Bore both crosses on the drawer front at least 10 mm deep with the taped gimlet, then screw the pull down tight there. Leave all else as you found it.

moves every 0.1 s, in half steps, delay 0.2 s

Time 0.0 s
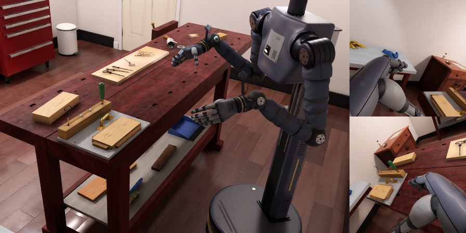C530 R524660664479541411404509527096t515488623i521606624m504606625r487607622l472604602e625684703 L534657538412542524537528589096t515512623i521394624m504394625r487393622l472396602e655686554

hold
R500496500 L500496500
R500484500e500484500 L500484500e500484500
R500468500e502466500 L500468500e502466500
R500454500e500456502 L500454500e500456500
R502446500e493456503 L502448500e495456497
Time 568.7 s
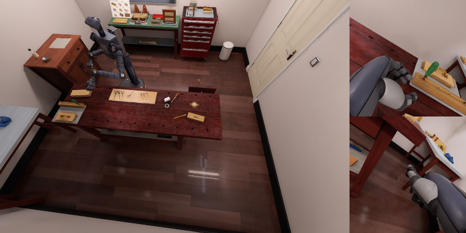C564 R161855641493597475474474407000t554600578i523547556m505545553r488542547l471544550e221824734 L225790496423546456450499587027t515474624i521432625m504432625r488432622l472430610e317806559

L478508628501518498500t499498501i500505500m500504500r500503500l500503500e499524523
L478508628501518496500t500498500i500503500m500501500e491524523
L478508628501518496500t501483495i500509497m500504498r500503500l500503500e483524522
L478508628501518498500t500499500i500501500m500501500e475526522
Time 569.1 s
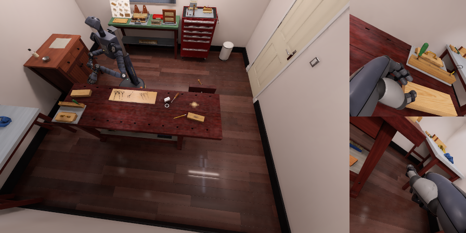C564 R161854641493597475474474407000t554600578i523547556m505545553r488542547l471544550e221824734 L221791524419547466462499592019t515470624i521436625m504436625r488435622l472434610e319811564

L479506623501518498500t500493498i500505499m500503500r500503500l500503500e469526525
L479506616501518498500t499507503i500498502m500500501r500502500e463524526
L483504600501514498500t500499500i500501500r500502500e464520524
L486504578501512498500t501487496i500506498m500504499e469516520
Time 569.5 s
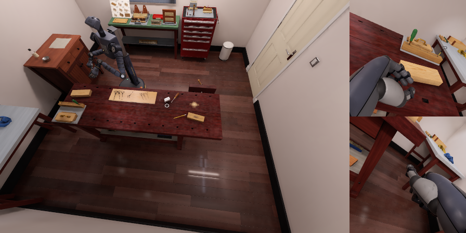C564 R161854641493597475474474407000t554600578i523547556m505545553r488542547l471544550e221824734 L217793551416549477474500596007t516462622i521441624m504438625r488439622l472437610e314817569

L491504549t500498500i500502500m500501500e479510513
L495502521t501488496i500507498m500504499
L499500504500502500500t500505502i500498501m500499501
Lt499509503i500496501m500500501
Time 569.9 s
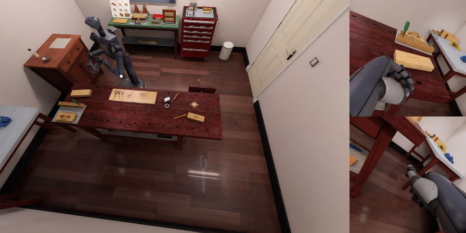C564 R161855641493597475474474407000t554600578i523547556m505545553r488542547l471544550e221824734 L214794566415550483480500598000t516457622i521444624m504440624r488440622l472437610e307820574

hold
R500496500 L500496500
R500490500e500490500 L500490500e497492501
R500482500e500480500 L500480500e500480500
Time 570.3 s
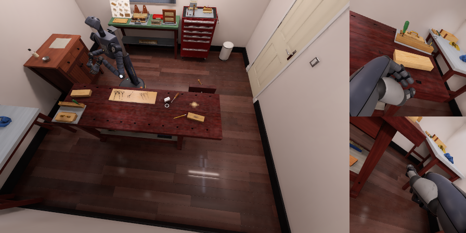C564 R161854641493597475474474407000t554600578i523547556m505545553r488542547l471544550e221824734 L214794566415550484481500598009t515464624i521441625m504440625r488440622l472437610e307821573

R500472500e500470500 L500472500e502470501
R502462501e500462500 L500464500e500462500
R500454500e499458502 L500454500e496458499
R500446500e497458501 L500446500e489456498
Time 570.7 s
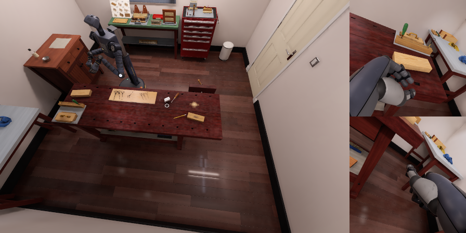C564 R161849641493597475474474407000t554600578i523547556m505545553r488542547l471544550e221820734 L214789566415550484481500598010t514465625i521441625m504440625r488440622l472437610e307817573

R500452500e497458501 L500452500e494458498
R500458500e500458500 L500458500e500458500
R500458500e500458500 L500458500e500458500
R500460500e500458500 L500460500e500458500
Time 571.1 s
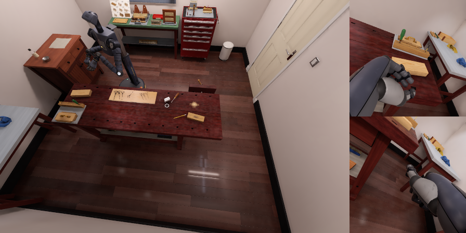C564 R161839641493597475474474407000t554600578i523547556m505545553r488542547l471544550e221811734 L214778566415550484481500598010t514465625i521441625m504440625r488440622l472437610e306808573

R500460500e500460500 L500460500e500460500
R500462500e500460500 L500460500e502460501
R500458500e500458500 L500458500e500458500
R500460500e500458500 L500460500e502458501
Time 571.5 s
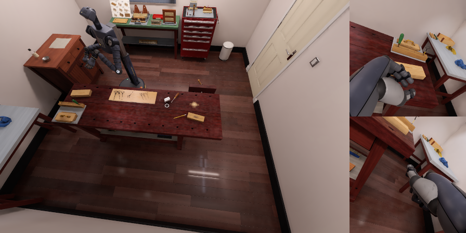C564 R161830641493597475474474407000t554600578i523547556m505545553r488542547l471544550e221802734 L214769566415550484481500598010t514465625i521441625m504440625r488440622l472437610e306799573

R500458500e500458500 L500460500e500458500
R500456500e500458500 L500458500e500458500
R500458500e501458498 L500458500e502458501
R500458500e500458500 L500456500e500458500
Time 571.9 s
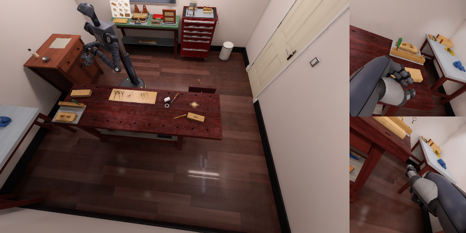C564 R161821641493597475474474407000t554600578i523547556m505545553r488542547l471544550e221793734 L214760566415550484481500598010t514465625i521441625m504440625r488440622l472437610e306790573

R500460500e500458500 L502460501e502458501
R500458500e500458500 L500458500e500458500
R502458501e500458500 L500458500e500458500
R500458500e500458500 L500458500e498458499
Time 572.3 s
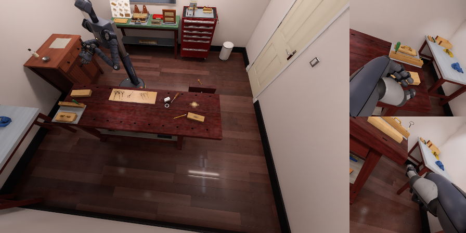C564 R161812641493597475474474407000t554600578i523547556m505545553r488542547l471544550e221784734 L214751566415550484481500598010t514465625i521441625m504440625r488440622l472437610e306780573

R500458500e500458500 L500458500e500458500
R500458500e500458500 L500458500e502458501
R500462500e503458499 L500460500e503458502
R500468500e503458499 L500468500e509460501
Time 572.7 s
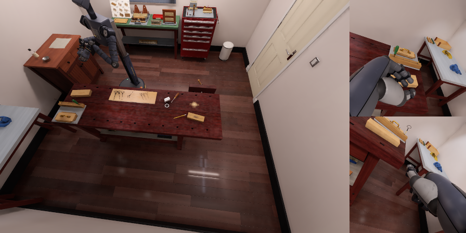C564 R161802641493597475474474407000t554600578i523547556m505545553r488542547l471544550e221775734 L214742566415550484481500598010t514465625i521441625m504440625r488440622l472437610e306771573

R500476500e503464499 L500476500e511466502
R502486501e503480499 L503486499e506482502
Le502494501
L500498500
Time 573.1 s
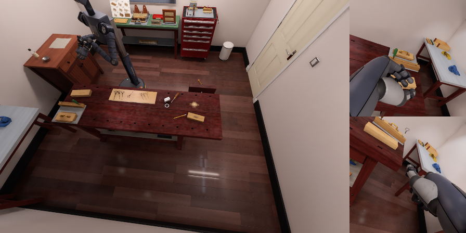C564 R161796641493597475474474407000t554600578i523547556m505545553r488542547l471544550e221766734 L214736566415550484481500598010t514465625i521441625m504440625r488440622l472437610e307763573

hold
hold
R500498500
B500500501
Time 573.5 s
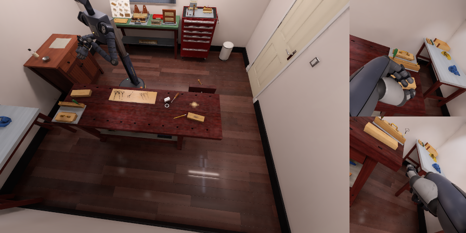C564 R161796641493597475474474407000t554600578i523547556m505545553r488542547l471544550e222765734 L214735566415550484481500598010t514465625i521441625m504440625r488440622l472437610e307762574

B500500504
B500500508
B500500513
B500500518
B500500522
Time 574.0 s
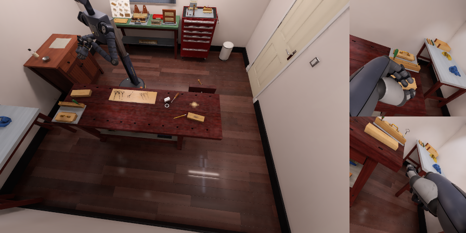C564 R161796640494597475475474407000t554600578i523547556m505545553r488542547l471544550e221765734 L215735566415550483480500598010t514465625i521441625m504440625r488440622l472437610e308762574

R501498498 B500500527
B500500531
B500500535
L503500499 B500500539
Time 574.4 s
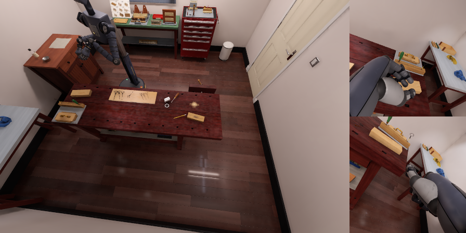C564 R164796633495597475481474405000t554600578i523547556m505545553r488542547l471544550e217765730 L222735562416550477474500596010t514465625i521441625m504440625r488440622l472437610e314762576

B500500544
R501500498 B500500548
B500500552
B500500555
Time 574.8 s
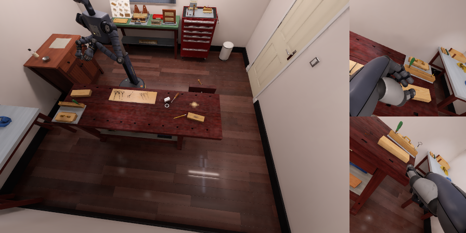C564 R169796621498597474492474404000t554600578i523547556m505545553r488542547l471544550e210765723 L235735557420550468463500593010t514465625i521441625m504440625r488440622l472437610e325762582

B500500559
B500500562
B500500565
B500500568
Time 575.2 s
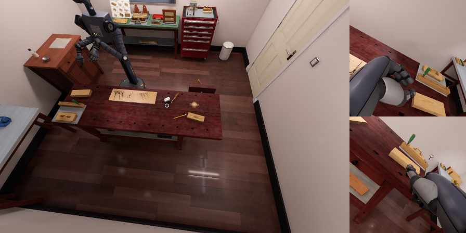C564 R178796604502597474508474404000t554600578i523547556m505545553r488542547l471544550e203765712 L254735553426550455448500585010t514465625i521441625m504440625r488440622l472437610e339762592

B500500572
B500500574
B500500576
B500500578
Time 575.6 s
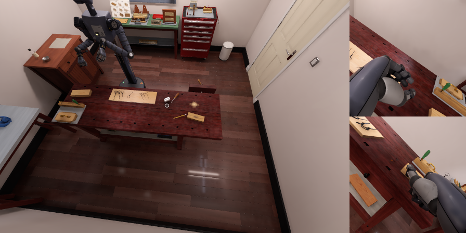C564 R194796587508597475527474407000t554600578i523547556m505545553r488542547l471544550e195765697 L279735551437550441432500573010t514465625i521441625m504440625r488440622l472437610e354762607

L502500501 B500500581
B500500583
B500500584
L500498500500498500500 B500500585
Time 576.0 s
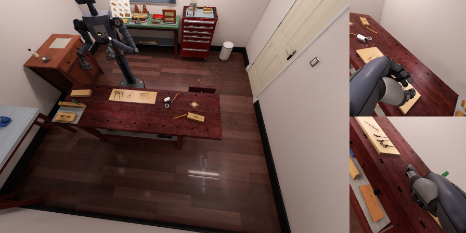C564 R216796571513597478548474416000t554600578i523547556m505545553r488542547l471544550e191765679 L306735556452550428416500555010t514465625i521441625m504440625r488440622l472437610e366762628

B500500586
R500500500 L500500500 B501500587
B501500588
B500500588
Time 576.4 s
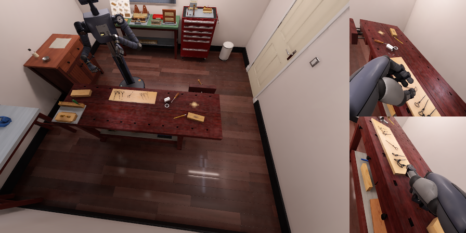C564 R243796560518597482568474431000t554600578i523547556m505545553r488542547l471544550e192765658 L334735569473550418405500531010t514465625i521441625m504440625r488440622l472437610e373762653

B499500588
B500500588
B500500588
B500500587
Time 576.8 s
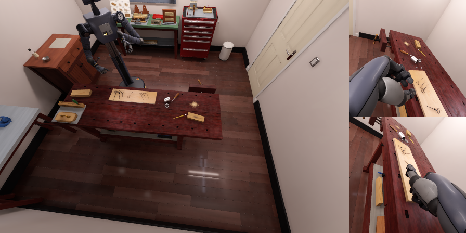C564 R273796556522597487583474451000t554600578i523547556m505545553r488542547l471544550e198765637 L359735588495550414400500505010t514465625i521441625m504440625r488440622l472437610e375762681

B500500585
B500500584
B500500583
B500500581
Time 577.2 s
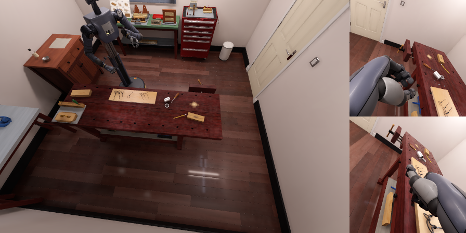C564 R303796560525597494593474475000t554600578i523547556m505545553r488542547l471544550e209765619 L377735614518550415402500479010t514465625i521441625m504440625r488440622l472437610e368762707

B500500579
B500500577
B500500575
B500500572
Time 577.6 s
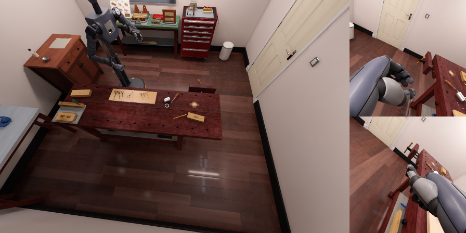C564 R329796571526597500597474498000t554600578i523547556m505545553r488542547l471544550e224765605 L388735641538550422410500456010t514465625i521441625m504440625r488440622l472437610e357762729

B500500569
B500500565
B500500562
B500500559
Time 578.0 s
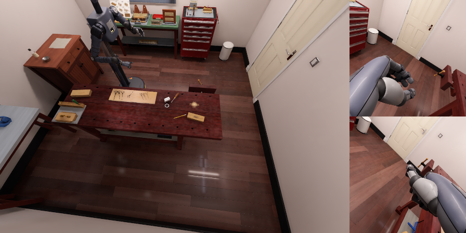C564 R349796585525597505595474519000t554600578i523547556m505545553r488542547l471544550e239765596 L391735667554550432422500437010t514465625i521441625m504440625r488440622l472437610e342762746

B500500556
B500500552
B500500548
L499500497 B500500544
